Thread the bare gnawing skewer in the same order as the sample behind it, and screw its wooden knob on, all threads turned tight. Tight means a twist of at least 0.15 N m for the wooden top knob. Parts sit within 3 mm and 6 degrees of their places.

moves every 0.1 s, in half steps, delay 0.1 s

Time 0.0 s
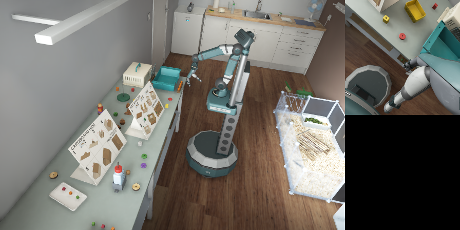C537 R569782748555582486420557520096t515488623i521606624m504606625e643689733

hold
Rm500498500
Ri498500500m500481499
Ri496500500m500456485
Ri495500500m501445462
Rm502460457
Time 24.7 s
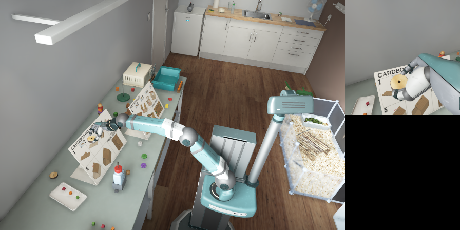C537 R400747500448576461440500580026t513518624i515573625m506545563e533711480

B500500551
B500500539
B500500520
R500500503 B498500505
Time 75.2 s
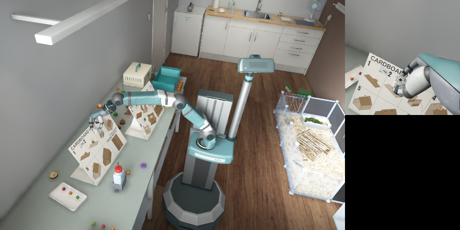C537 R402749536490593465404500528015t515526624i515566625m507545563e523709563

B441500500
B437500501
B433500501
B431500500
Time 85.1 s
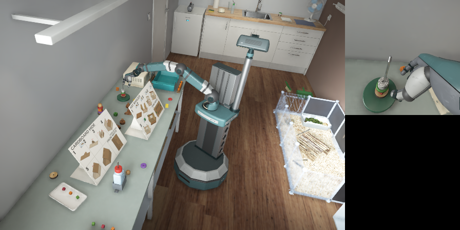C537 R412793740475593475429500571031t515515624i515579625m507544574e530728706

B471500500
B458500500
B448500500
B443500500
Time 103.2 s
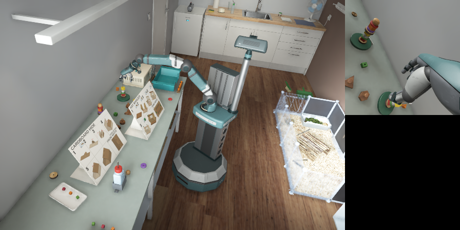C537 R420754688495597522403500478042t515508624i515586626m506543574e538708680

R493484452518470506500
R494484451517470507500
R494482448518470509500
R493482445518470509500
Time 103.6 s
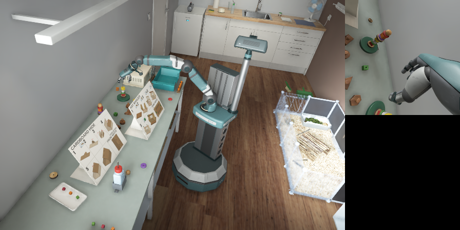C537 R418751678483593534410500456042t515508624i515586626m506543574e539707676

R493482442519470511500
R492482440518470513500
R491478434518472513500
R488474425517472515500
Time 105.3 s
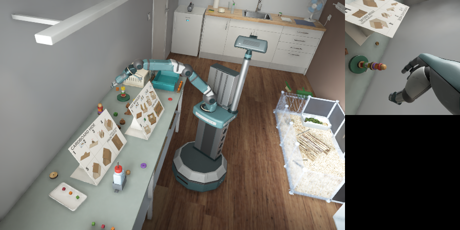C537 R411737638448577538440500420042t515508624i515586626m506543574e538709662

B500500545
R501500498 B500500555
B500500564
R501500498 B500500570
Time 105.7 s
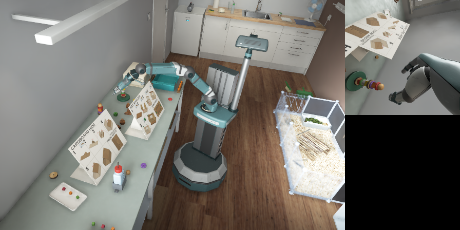C537 R420737610443577530453500412042t515508624i515586626m506543574e543709652

B500500573
B500500574
B500500572
B500500569
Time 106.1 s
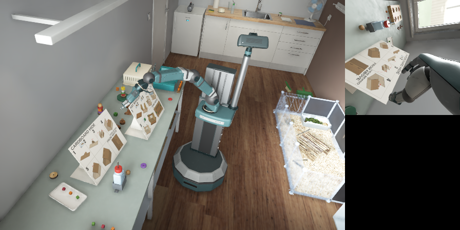C537 R442737572438577517474500404042t515508624i515586626m506543574e552709639

B500500563
B500500554
B500500542
B500500531
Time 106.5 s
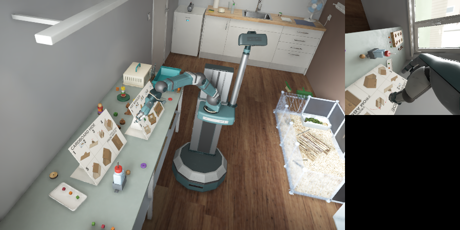C537 R465737544436577506492500400042t515508624i515586626m506543574e561709631

R497500500 B500500518
hold
R499500502 B503500499
B508500499
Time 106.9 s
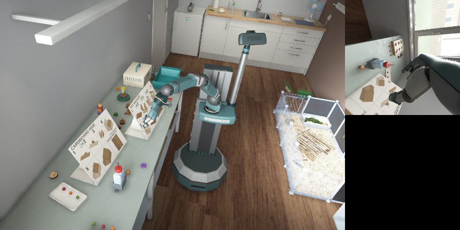C537 R471737538436577503496500400042t515508624i515586626m506543574e563709629

B513500499
R500502497 B517500500
B521500500
B526500500
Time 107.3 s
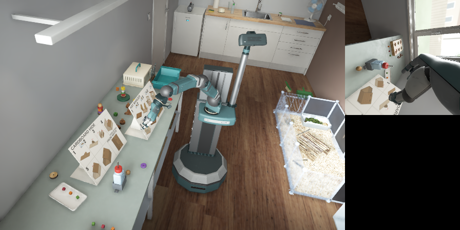C537 R471737532436577503496500400042t515508624i515586626m506543574e562709622

B530500500
B534500500
B538500500
B542500500
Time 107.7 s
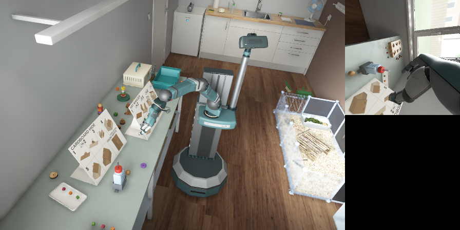C537 R469737519436577503496500400042t515508624i515586626m506543574e560709608

B545500500
B549500500
B553500500
B556500500
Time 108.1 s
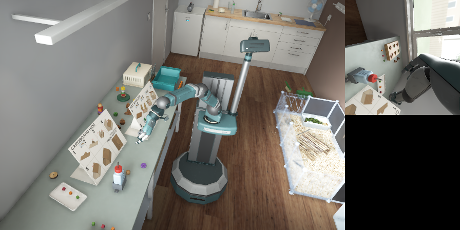C537 R466737498436577503496500400042t515508624i515586626m506543574e557709586

B558500500
B561500500
B564500500
B566500500
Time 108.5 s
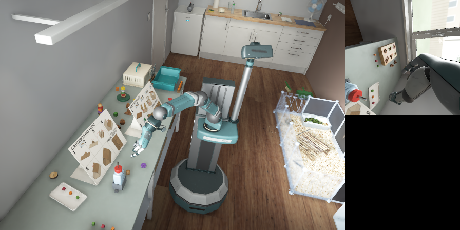C537 R463737472436577503496500400042t515508624i515586626m506543574e554709560

B568500500
B570500500
B571500500
B572500500
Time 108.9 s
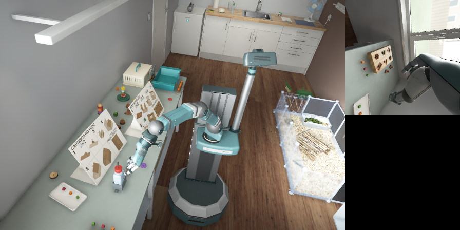C537 R459737442436577503496500400042t515508624i515586626m506543574e550709530

B573500500
B574500500
B575500500
B575500500
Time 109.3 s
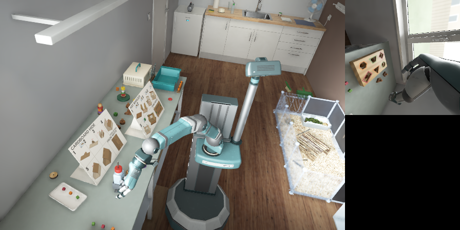C537 R455737410436577503496500400042t515508624i515586626m506543574e546709497

B575500500
B574500500
B574500500
B573500501
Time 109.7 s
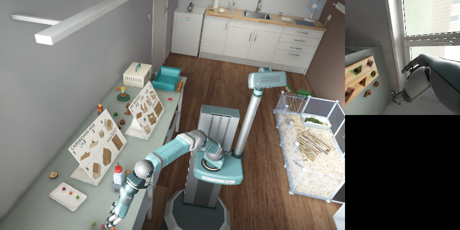C537 R451737377436577503496500400042t515508624i515586626m506543574e542709465

B571500501
B569500500
B568500500
B566500500
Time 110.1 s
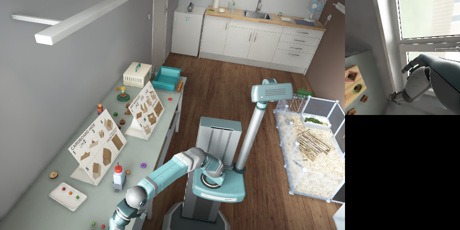C537 R448737347436577503496500400042t515508624i515586626m506543574e539709434

B564500500
B562500500
B558500500
B555500500
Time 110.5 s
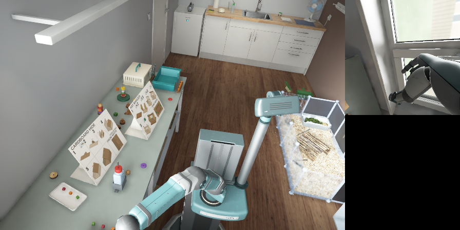C537 R444737319436577503496500400042t515508624i515586626m506543574e535709407

B552500500
B549500500
B546500500
B542500500
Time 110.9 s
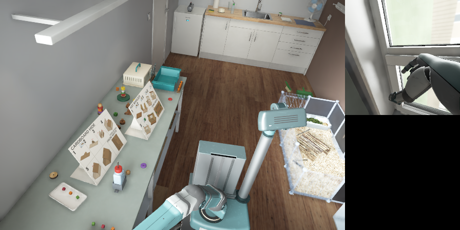C537 R441737296436577503496500400042t515508624i515586626m506543574e533709385

B538500500
B534500500
B530500500
B525500500
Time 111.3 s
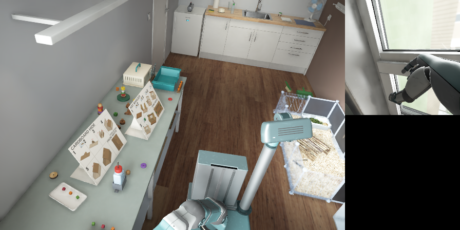C537 R440737280436577503496500400042t515508624i515586626m506543574e531709370

B521500500
B517500500
B512500500
B507500500
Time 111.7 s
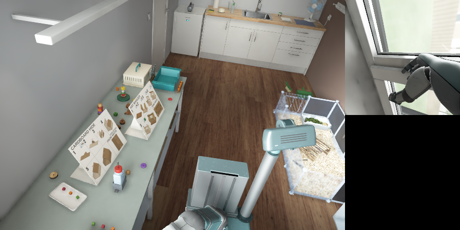C537 R438737272436577503496500400042t515508624i515586626m506543574e530709363

hold
B501500496
B500500488
B500500478
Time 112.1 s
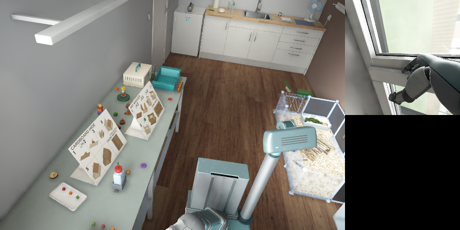C537 R438737271436577503495500400042t515508624i516587626m506543574e529709362

R488502506i498497500 B500500468
Ri495491500 B500500458
R453512523i489481501 B500500449
Ri480468504 B500500441
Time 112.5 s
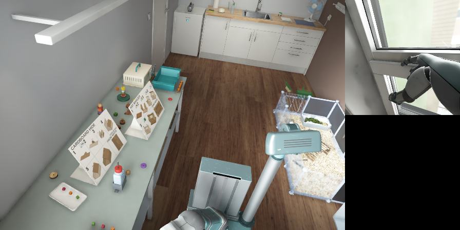C537 R433735279436576507490501400056t515508624i539614618m506543574e526708366

Ri468451510 B500500434
R406518577i452437522 B500500428
R483508513499500494500t500494500i458445519 B500500509
R532506466501492496500i496501501
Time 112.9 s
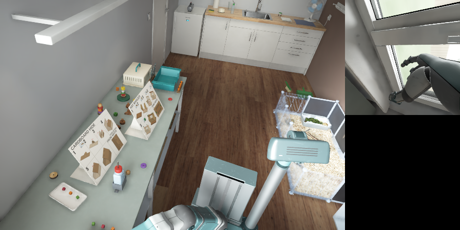C537 R404738310439577519471501404037t515507624i514576625m506543574e518710371

R546484474i500518501
R527488507i501515500
R500496503i502508499
hold
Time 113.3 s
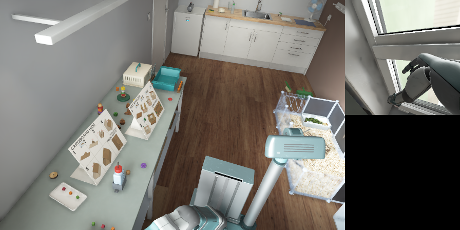C537 R425735289437576512485502401049t515502624i514590626m506543574e523708368

hold
hold
hold
hold
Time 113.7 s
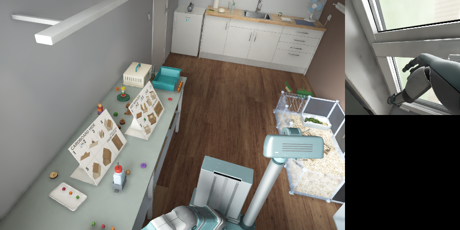C537 R422737289437577512484502401051t515502624i515592625m506543574e523709368

hold
hold
hold
hold
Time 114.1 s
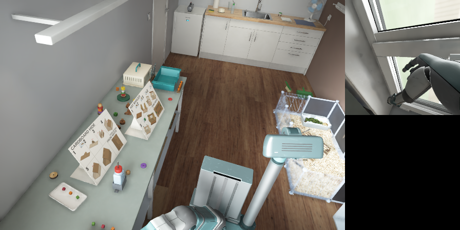C537 R421737290438577512484502401051t515502624i515592625m506543574e523709368

hold
R504498515500502500500t500506500i500494500
R507500538500504500500
R513498559499506502500t500502500i500497500
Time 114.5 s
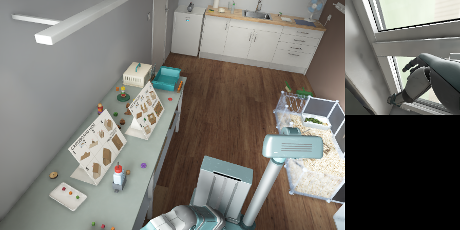C537 R422737292438577513483502401046t515505624i515589625m506543574e525706371

R517498575497508500500t500507500i500493500m500500499
R517500585498510499500t500501500i500499500m500501500
R518500587498512499500
R516500586498512499500m500500501
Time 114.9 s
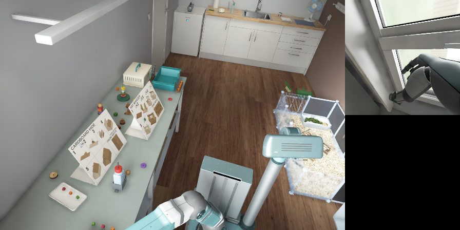C537 R425737308438577515476501403040t515509624i515584625m506544574e535696382

R516498583500510500500
R511500565500508500500
R508500546500506500500
R503500527501504498500
